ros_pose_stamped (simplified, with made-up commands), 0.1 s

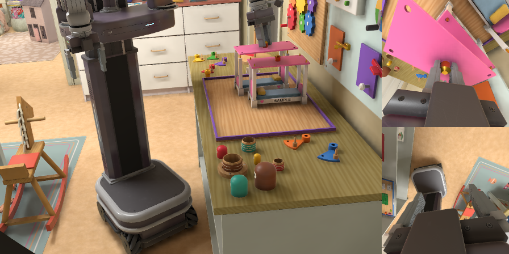R 323 -258 253, 0 0 -100, 0 -100 0, 94. L 491 375 252, 26 1 -96, -5 100 0, 22. Base. Camera 1602 -646 667, -77 46 -45, 54 84 -7
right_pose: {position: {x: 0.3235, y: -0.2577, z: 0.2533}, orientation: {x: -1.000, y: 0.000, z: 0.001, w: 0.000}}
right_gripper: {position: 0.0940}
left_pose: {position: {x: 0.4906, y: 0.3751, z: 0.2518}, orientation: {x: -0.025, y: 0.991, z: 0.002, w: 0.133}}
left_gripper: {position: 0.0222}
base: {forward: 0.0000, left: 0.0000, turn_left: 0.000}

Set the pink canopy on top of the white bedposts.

right_pose: {position: {x: 0.3232, y: -0.2577, z: 0.2533}, orientation: {x: -1.000, y: 0.000, z: 0.000, w: 0.000}}
left_pose: {position: {x: 0.4508, y: 0.4006, z: 0.2506}, orientation: {x: -0.024, y: 0.991, z: 0.003, w: 0.130}}
left_gripper: {position: 0.0154}
